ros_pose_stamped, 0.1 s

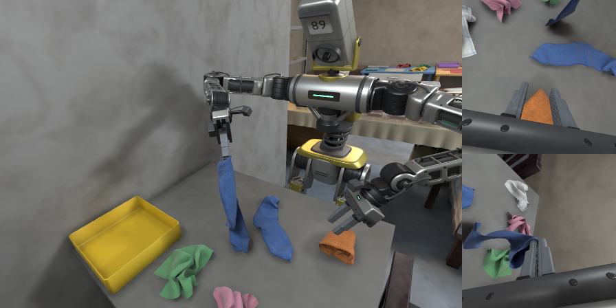R 548 -90 342, 57 62 -54, 41 36 84, 2. L 403 189 127, 40 -50 -77, -78 -63 1, 36. Base. Camera 943 330 637, -63 -63 -45, -68 73 -8
right_pose: {position: {x: 0.5483, y: -0.0897, z: 0.3424}, orientation: {x: 0.344, y: 0.808, z: 0.451, w: 0.160}}
right_gripper: {position: 0.0017}
left_pose: {position: {x: 0.4027, y: 0.1890, z: 0.1274}, orientation: {x: 0.850, y: -0.403, z: 0.305, w: 0.149}}
left_gripper: {position: 0.0364}
base: {forward: 0.0000, left: 0.0000, turn_left: 0.000}

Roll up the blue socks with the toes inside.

right_pose: {position: {x: 0.5240, y: -0.1065, z: 0.3340}, orientation: {x: 0.354, y: 0.817, z: 0.429, w: 0.151}}
right_gripper: {position: 0.0033}
left_pose: {position: {x: 0.4028, y: 0.1891, z: 0.1274}, orientation: {x: 0.850, y: -0.403, z: 0.305, w: 0.149}}
base: {forward: 0.0000, left: 0.0001, turn_left: 0.000}
